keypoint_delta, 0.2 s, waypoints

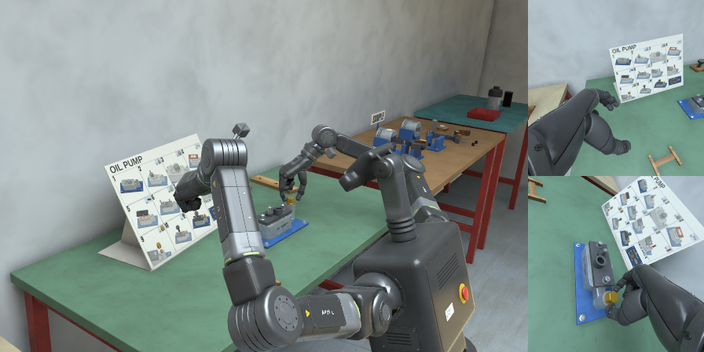R 119 622 1585, 1 100 0, -95 1 -30, 18, tips 15 24 124, 15 70 125, 6 43 74, -10 40 65, -21 39 58. L -104 455 1079, 22 87 45, 90 -1 -44, 70, tips 15 -4 125, 24 -89 126, 6 -89 126, -10 -40 66, -22 -39 60. Base. Camera 714, 2 33 94, 100 -5 0

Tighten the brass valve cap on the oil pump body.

R499500500493500520506501483t500499500i500500500m500500500r500500501l500500501 L500499500504501496497500503t500501500i500500500m500500500r500500500l501499500 B500500500
